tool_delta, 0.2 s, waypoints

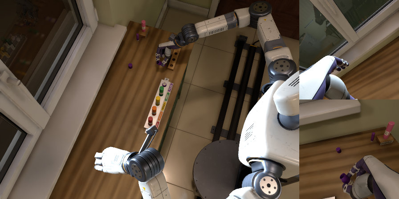R 65 1305 782, -25 74 -62, -69 31 66, 5, tips 15 34 124, 15 63 125, 6 45 64, -10 41 57, -22 41 52. L -97 972 204, 0 100 0, 94 0 -33, 96, tips 15 12 123, 21 -106 124, 4 -106 125, -13 -107 122, -28 -104 102. Base. Camera 2144, 1 92 40, 100 -1 0

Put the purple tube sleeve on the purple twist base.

R516464515521532463495t502519494i503481494m500500500r499502498l500500500 L501500500 B500501500
